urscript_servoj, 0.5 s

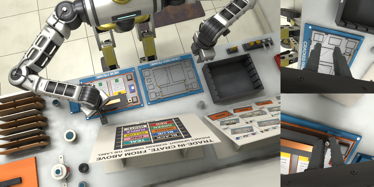R joints 79 50 -73 113 -93 102 -148, 403 -203 24, -1 -1 -100, 49 -87 0, 13. L joints 122 70 -102 130 -69 97 -30, 310 255 111, 0 0 -100, 100 -1 0, 25. Torso joints 234. Base. Camera 668 -67 989, -29 5 -96, 25 97 -2
servoj([1.3732, 0.8780, -1.2718, 1.9705, -1.6254, 1.7717, -2.5836]) # right
rq_move(224) # right
servoj([2.1362, 1.2152, -1.7778, 2.2733, -1.2101, 1.6962, -0.5163]) # left
rq_move(197) # left
set_torso([0.234])
set_base([0.000, 0.000, 0.0000])

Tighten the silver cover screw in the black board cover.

servoj([1.3714, 0.8804, -1.2696, 1.9696, -1.6227, 1.7699, -2.5772]) # right
rq_move(238) # right
set_base([0.000, 0.000, -0.0003])
